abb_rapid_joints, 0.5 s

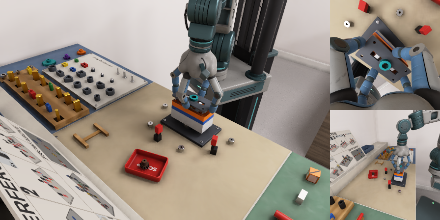R joints -55 13 -7 118 0 69 111, 366 323 112, 0 0 -100, 35 -94 0, 117, tips 0 -67 157, 35 0 157, 0 70 157, -36 0 157. Torso joints 518. Base. Camera 740 841 537, -38 -71 -60, -89 45 3
MoveAbsJ [-55.0,13.1,-7.2,118.4,0.3,69.0,110.9], vmax, fine, tool0;
g_MoveTo 117.3;
Set_thumb [0.0,-66.6,157.0];
Set_index [34.5,0.0,157.2];
Set_middle [0.0,69.7,157.4];
Set_ring [-35.7,0.0,157.5];
Set_torso [517.8];
Set_base [0.0,0.0,0.0];

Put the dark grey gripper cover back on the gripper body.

MoveAbsJ [-55.0,13.2,-6.6,120.2,0.3,66.6,110.9], vmax, fine, tool0;
g_MoveTo 102.3;
Set_thumb [0.0,-39.4,154.3];
Set_index [-0.5,1.0,140.2];
Set_middle [0.0,26.9,151.5];
Set_ring [1.3,1.0,138.5];
Set_base [0.2,0.0,0.0];
